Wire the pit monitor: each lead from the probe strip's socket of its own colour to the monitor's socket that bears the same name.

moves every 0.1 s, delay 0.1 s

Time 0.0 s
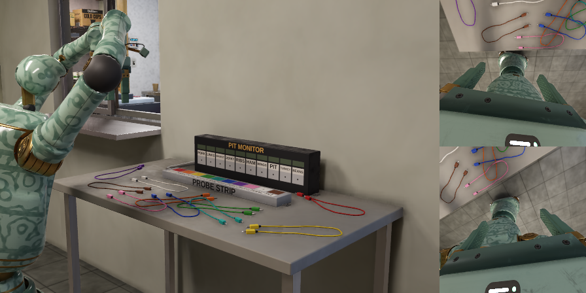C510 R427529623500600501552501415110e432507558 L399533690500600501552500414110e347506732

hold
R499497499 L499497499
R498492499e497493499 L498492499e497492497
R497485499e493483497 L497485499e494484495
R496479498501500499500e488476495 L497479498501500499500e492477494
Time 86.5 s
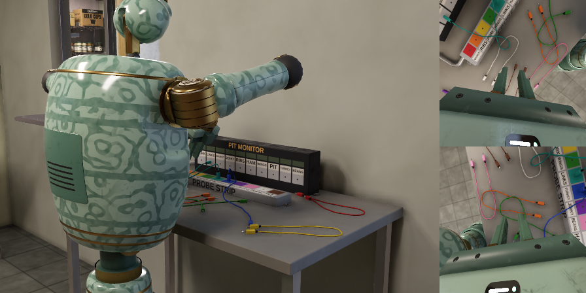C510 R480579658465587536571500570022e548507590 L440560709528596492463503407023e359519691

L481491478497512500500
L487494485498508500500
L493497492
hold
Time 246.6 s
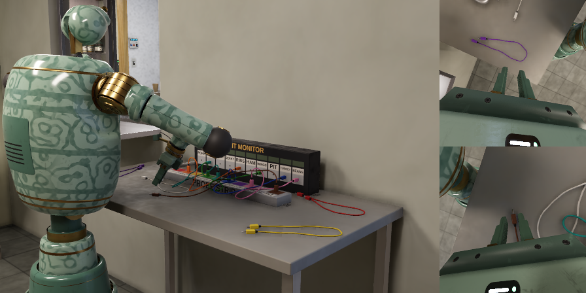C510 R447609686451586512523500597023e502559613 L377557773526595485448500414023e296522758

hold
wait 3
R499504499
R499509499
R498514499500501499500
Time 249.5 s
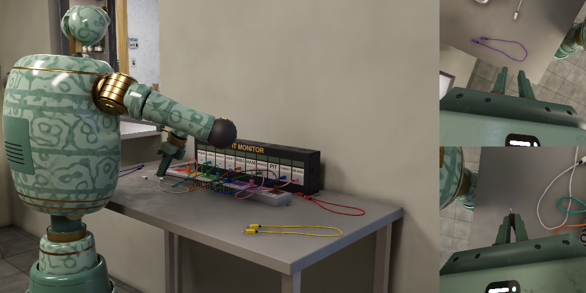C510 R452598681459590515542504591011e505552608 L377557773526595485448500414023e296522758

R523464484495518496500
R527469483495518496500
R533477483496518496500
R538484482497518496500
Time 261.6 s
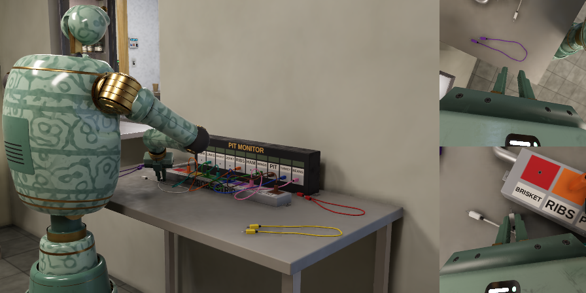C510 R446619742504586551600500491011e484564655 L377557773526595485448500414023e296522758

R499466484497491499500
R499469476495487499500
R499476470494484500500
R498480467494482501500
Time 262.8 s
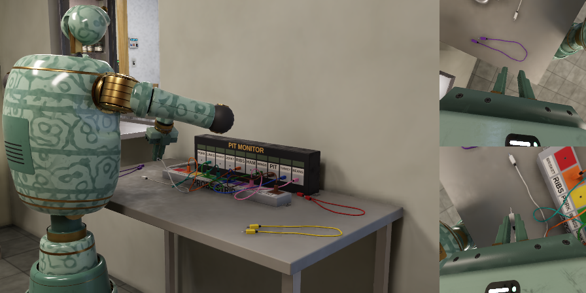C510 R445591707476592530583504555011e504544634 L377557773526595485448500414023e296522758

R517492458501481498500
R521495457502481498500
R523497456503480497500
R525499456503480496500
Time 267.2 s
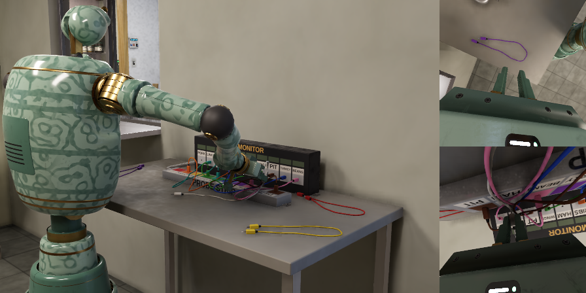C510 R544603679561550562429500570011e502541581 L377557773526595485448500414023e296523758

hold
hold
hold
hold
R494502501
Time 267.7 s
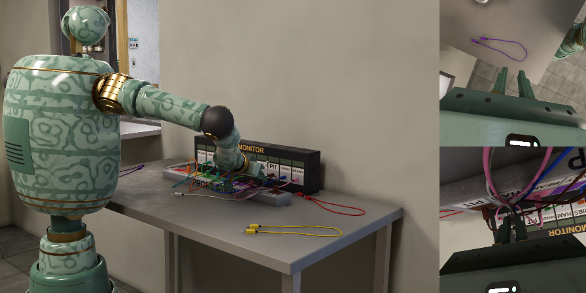C510 R543603679561550562429500570011e502541582 L377557773526595485448500414023e296523758

R487503503
R480503502
R479501499
R486499497
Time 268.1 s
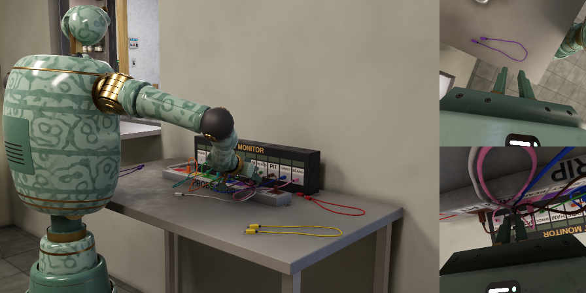C510 R537604679561550562429500570011e502542582 L377557773526595485448500414023e296523758

R496498497
R509497498
R518497500
R520499501
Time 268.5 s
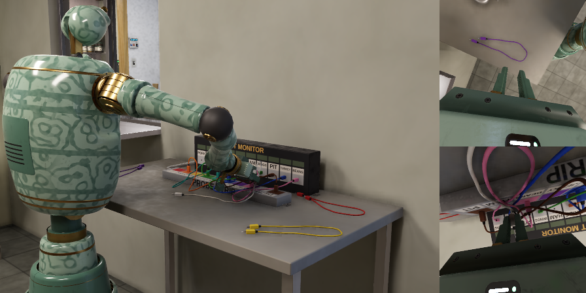C510 R538603678561550562429500570011e501541581 L377557773526595485448500414023e296523758

R517500501
R510499500
R503499500
hold
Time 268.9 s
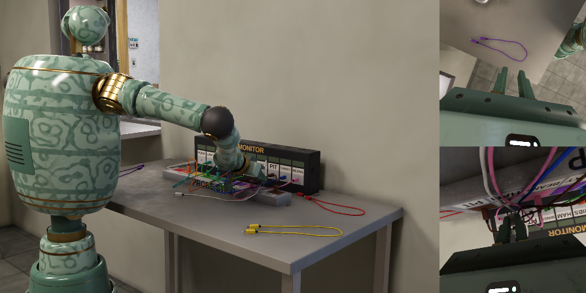C510 R544603679561550562429500570011e502541582 L377557773526595485448500414023e296523758

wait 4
R500502500
R499504500
R499505500
R500505500
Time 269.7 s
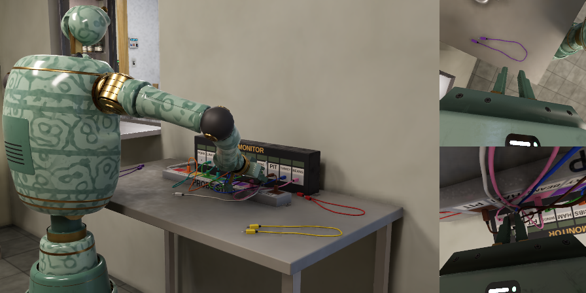C510 R543604679561550562429500570011e502541582 L377557773526595485448500414023e296523758

R500505500
R500505500
R500505500
R500505500
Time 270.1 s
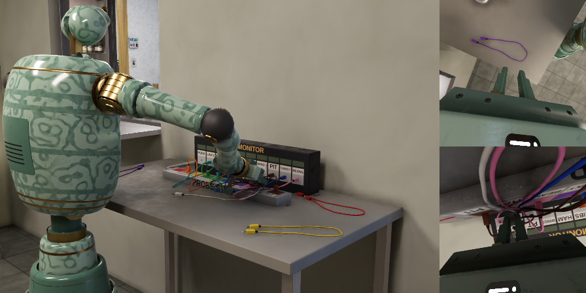C510 R544606679561550562429500570011e502543583 L377557773526595485448500414023e296523758

hold
hold
hold
R500506500
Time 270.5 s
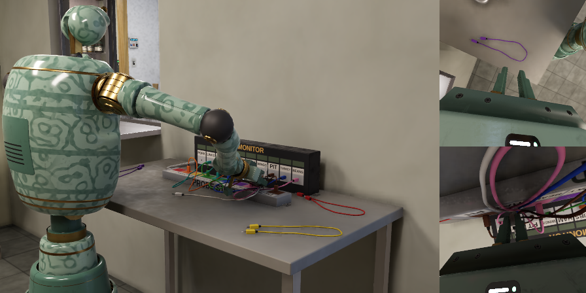C510 R543607679561549562429500570011e502543583 L377557773526595485448500414023e296523758

R500509500499500501500
R500511500
R500513500498500502500
R500514499
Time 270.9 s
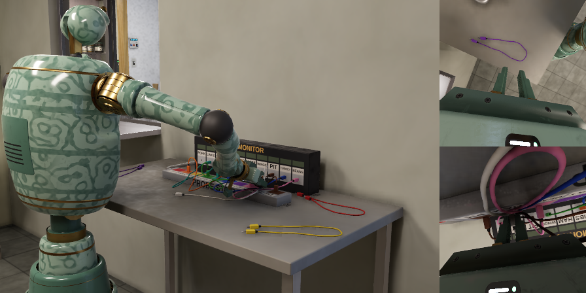C510 R543608679562549562429500570011e502544583 L376557773526595485448501414023e296523758

R500514499
R500514499
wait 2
R500516500
R500519500497499503500
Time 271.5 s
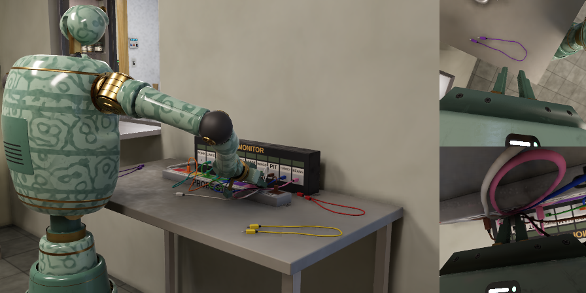C510 R543609679562548562429500570011e502544583 L376557773526595485448501414023e296523758

R500521499496499504500
R500522499
hold
hold
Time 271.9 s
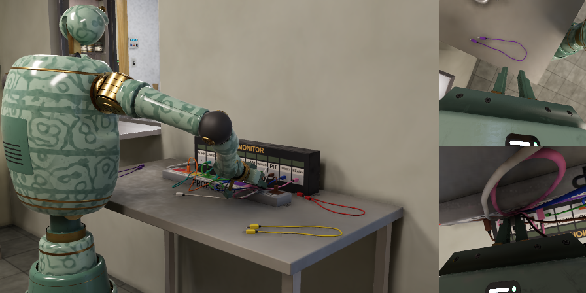C510 R543609679561548563429498570011e501545583 L376557772526595485448501414023e296523758

R500516499
R499510499
R499505499
R499502499496500501512
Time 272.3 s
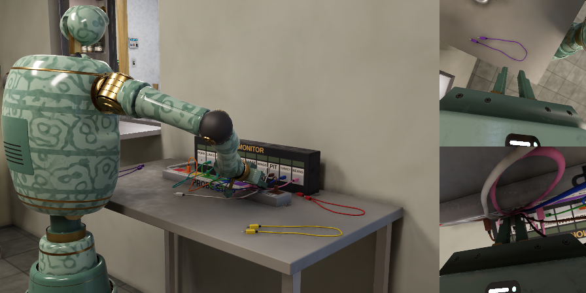C510 R544609679560550562429498570011e502544583 L376557773526595485448500414023e296523758

R499502499
hold
hold
R498502500
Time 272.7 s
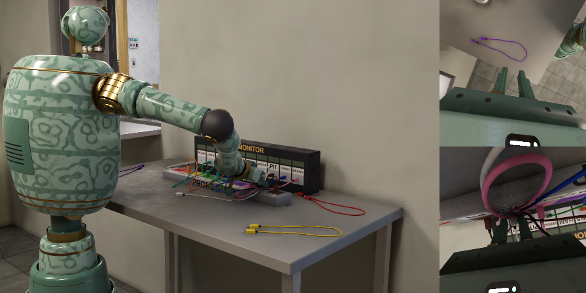C510 R544608679560552561429500570023e502543583 L377557773526595485448500414023e296523758

R495499496
R491494491499500501500
R484484485499500504500
R480475480499501507500
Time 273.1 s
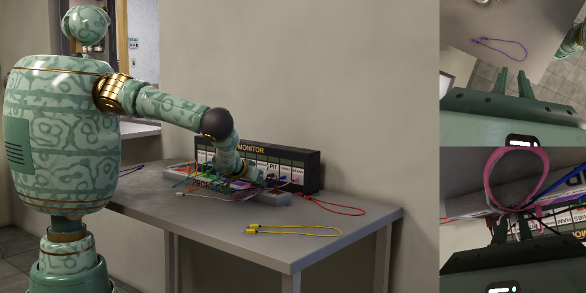C510 R541607676559553561429499570023e501542581 L377557773526595485448500414023e296523758

R480471479498503512500
R481471481497503517500
R481474485497504518500
R480478489497504518500
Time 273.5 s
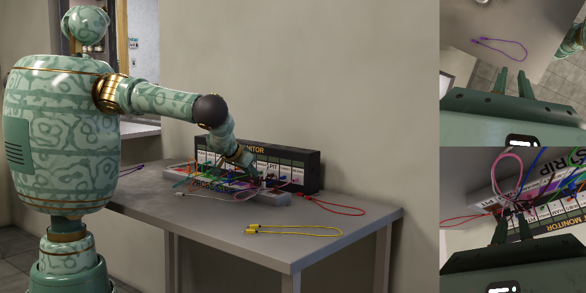C510 R533595668550565557433488573023e498532571 L377557773526595485448500414023e296523758

R477483495496504519500
R474488500496504519500
R471494505495505518500
R469498509495506518500
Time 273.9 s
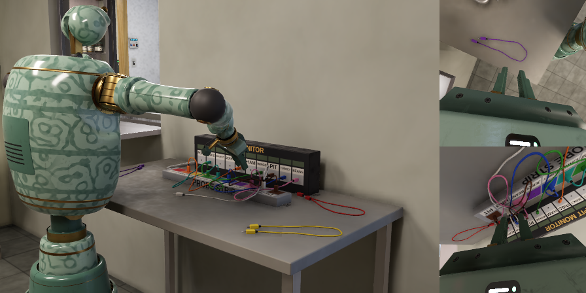C510 R523588666534579550443475578023e496528568 L377557773526595485448500414023e296523758

R467501511495506517500
R467502512494506517500e513500522
R466502513494506517500
R466502513494506517500
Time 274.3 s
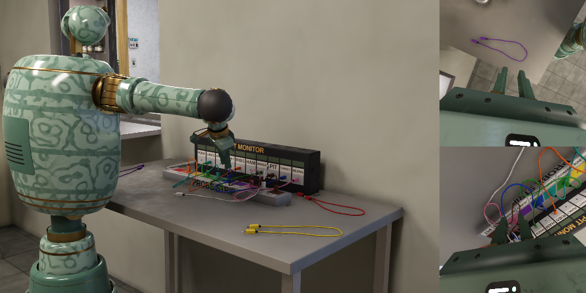C510 R509589671517589541458468585023e501529575 L377557773526595485448500414023e296523758

R466503513493506517500
R467502513492506516500
R466502513492506515500
R466502512492507515500
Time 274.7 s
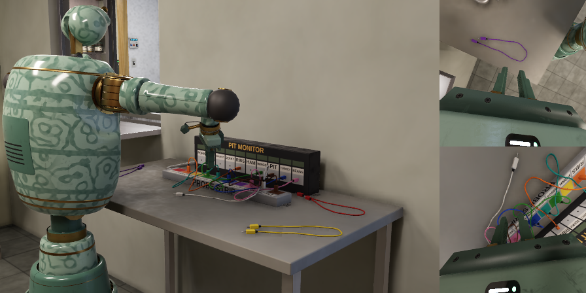C510 R492590678495595530476470592023e507530590 L377557773526595485448500414023e296523758

R468504512492507516500
R470507511492507516500
R473512509491507515500
R476517507490506515500
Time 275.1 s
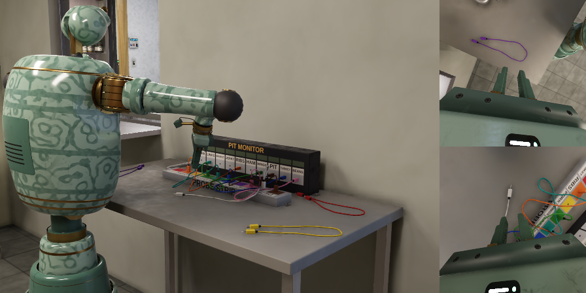C510 R480592682478595521490477597023e509531599 L377557773526595485448500414023e296523758

R479522506490506515500
R482525505491506514500
R485525504491506512500
R487522503492505510500
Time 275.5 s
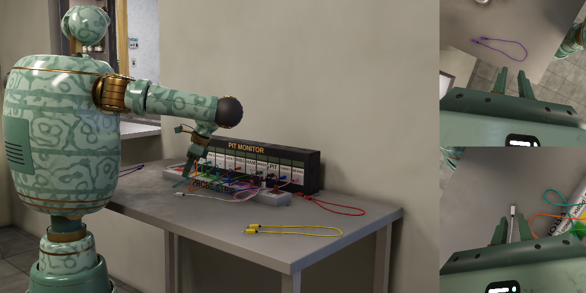C510 R472602685459591510503490599023e509537609 L377557773526595485448500414023e296523758

R490516502494504508500
R494510501496502505500e499504509
R498505500498501502500
R499501500
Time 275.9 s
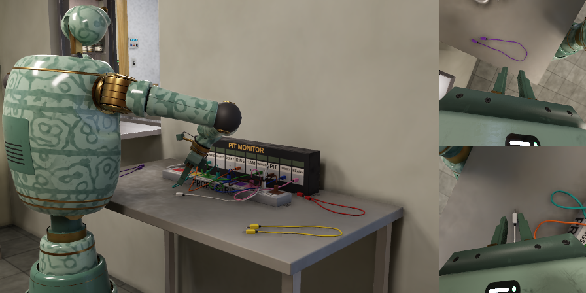C510 R468609686450587505508499600023e508541614 L377557773526595485448500414023e296523758

hold
hold
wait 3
R500502500500502500500
R500504500500504500500
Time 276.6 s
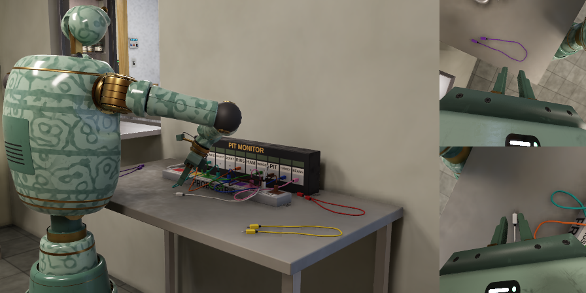C510 R468609686450587505509499600023e508541615 L377557773526595485448500414023e296523758

R499507500500507500500
R499509501500510500500
R498510501500510500500
R499510500500509500500
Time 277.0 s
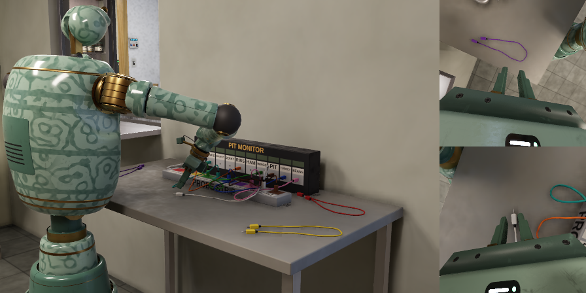C510 R468612686451587510520500598023e508542613 L377557773526595485448500414023e296523758

R500511500500507500500
R499512500500504500500
R499512500
R500511500
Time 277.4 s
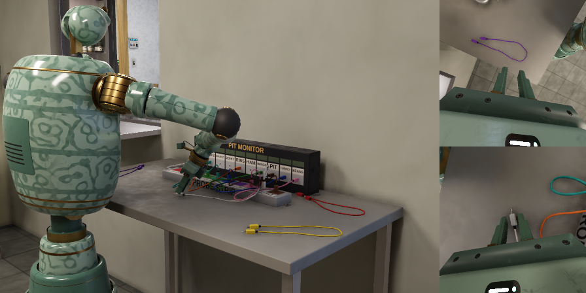C510 R468618687452587514528500596023e507546612 L377557773526595485448500414023e296523758

R500507499
R500503499
R500503499
hold
R500503499500501500477
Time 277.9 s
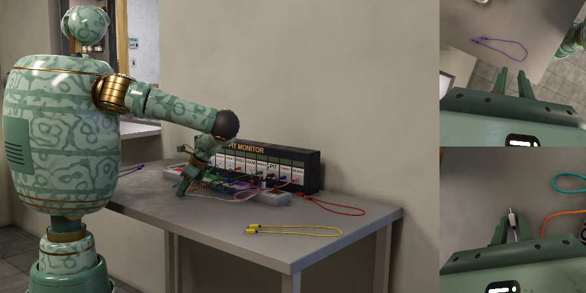C510 R468619687452586515528499596023e507547612 L377557773526595485448500414023e296523758

hold
hold
hold
hold
hold
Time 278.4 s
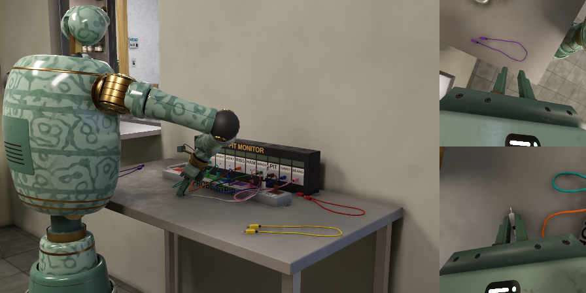C510 R468619686452586515529500596011e507547611 L377557773526595485448500414023e296523758

R500496500
R501487500
R503472500498504498500
R505461498497508497500
R508459496495512497500
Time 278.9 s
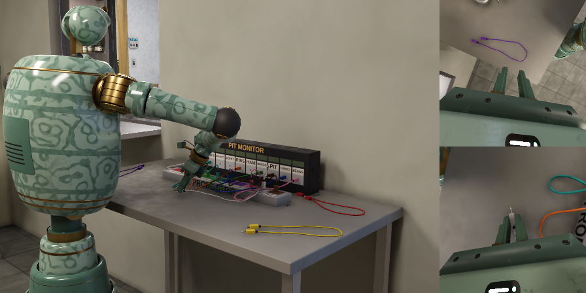C510 R468614686453587515531500595011e508543610 L377557773526595485448500414023e296523758

R511462496494516497500
R513465496494518496500e503473490
R512467496495518495500
R512467496495518496500
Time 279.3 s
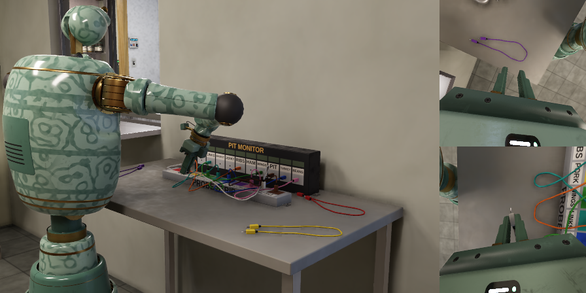C510 R473597685462591518552504585011e509532605 L377557773526595485448500414023e296523758

R512467496496518496500
R513468496496518496500
R514471498497518496500
R515476502497519496500
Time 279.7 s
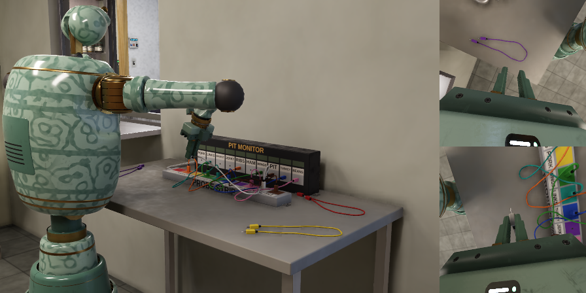C510 R478583683473594522573505568011e509523601 L377557773526595485448500414023e296523758

R518482507498519497500
R522490513499519497500
R524497518499519497500
R526502522500519496500
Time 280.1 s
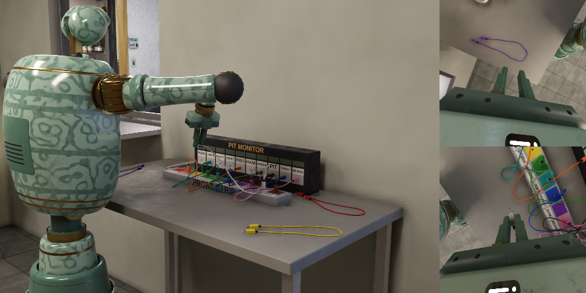C510 R487575687486596525591503541011e509518603 L377557773526595485448500414023e296523758

R527505524500519496500
R527506525501519497500
R527505525502519497500e500496520
R527505524503519497500
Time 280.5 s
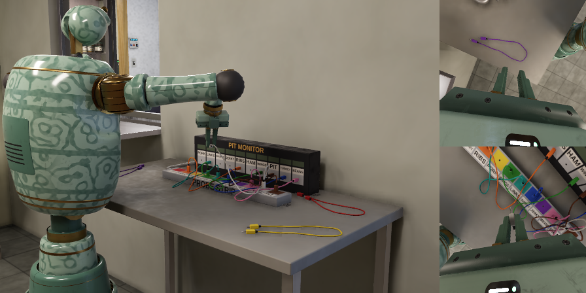C510 R497577696496596527598499518011e510518609 L377557773526595485448500414023e296523758

R527505524503519497500
R527506524503519497500
R528505525504519497500
R527507524505519497500
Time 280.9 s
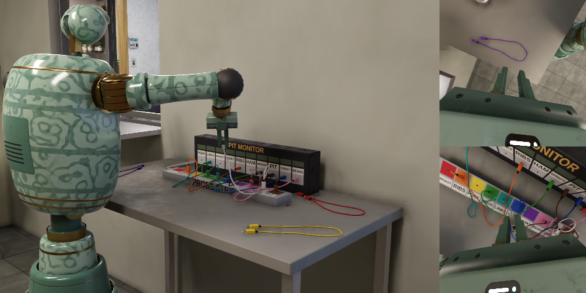C510 R511579708509595530599495485011e510517620 L377557773526595485448500414023e296522758

R525509522505519497500
R521513519506519498500
R518518516507518498500
R514524512507517498500
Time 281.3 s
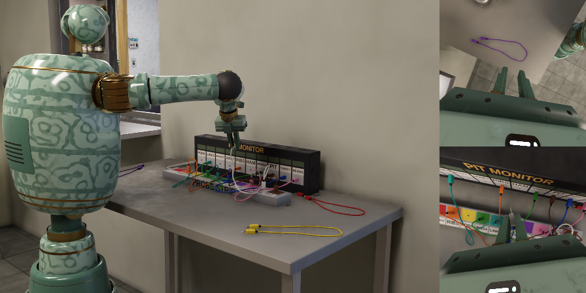C510 R521584717520592533591495458011e509521628 L377557773526595485448500414023e296522758

R511529509507517498500
R508530508507516499500
R506529506506513499500e498514509
R505527505505509499500
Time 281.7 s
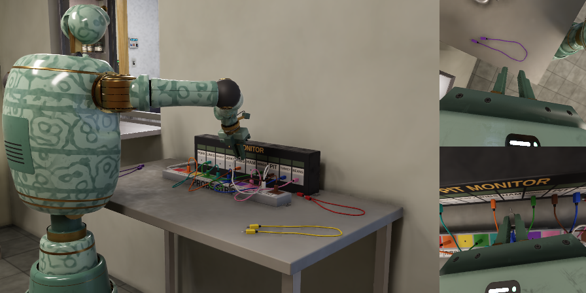C510 R526596721531588536577499437011e508527632 L377557773526595485448500414023e296522758

R505524505503506499500
R505520505502504500500
R504516504
R502509502
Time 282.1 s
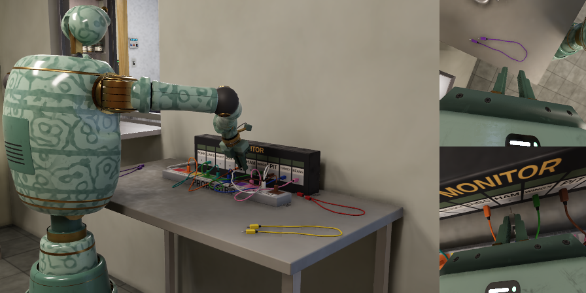C510 R528605723534587536572501431011e507532635 L377557773526595485448500414023e296523758

hold
hold
hold
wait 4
R502498502501500499500
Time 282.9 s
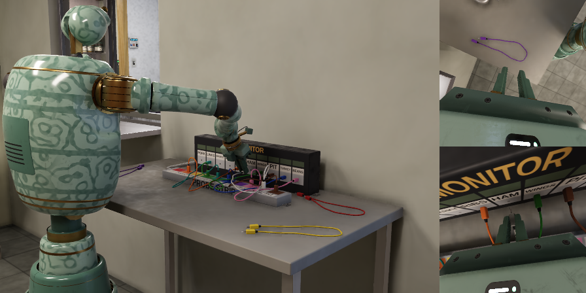C510 R528607723534587537572501431011e506533636 L377557773526595485448500414023e296523758

R504498504
R504499505
R503499504
R503499504
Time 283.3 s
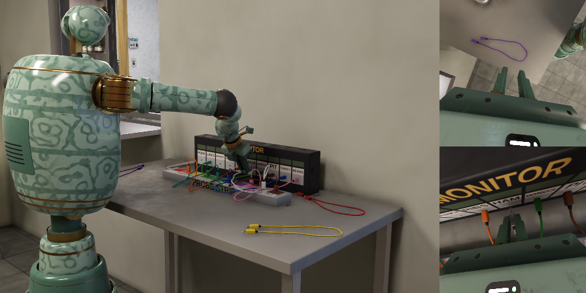C510 R530607725535586537572501430011e506534637 L377557773526595485448500414023e296523758

R503499504
R503500503
R503500503
hold
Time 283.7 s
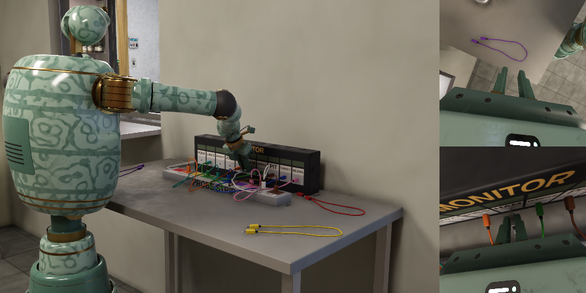C510 R531607726535586537572501431011e505534639 L377557773526595485448500414023e296523758

hold
hold
R504499504501500499500
R507499507
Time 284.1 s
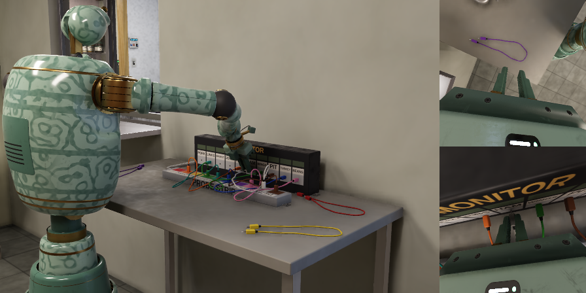C510 R531607727535586537572501430011e505534639 L377557773526595485448500414023e296523758

R508499508501500499500
R509499508502500498500
R507499507
hold
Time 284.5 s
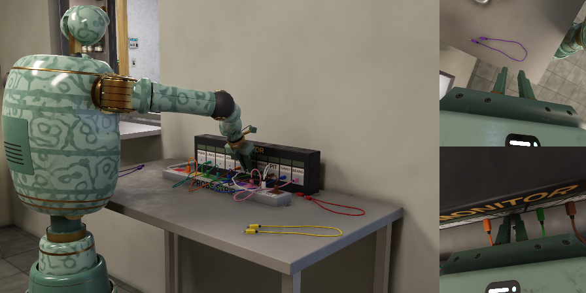C510 R533607728535586537572501431011e504535640 L377557772526595485448501414023e296523758

hold
R504499504
R503499502
R501499501
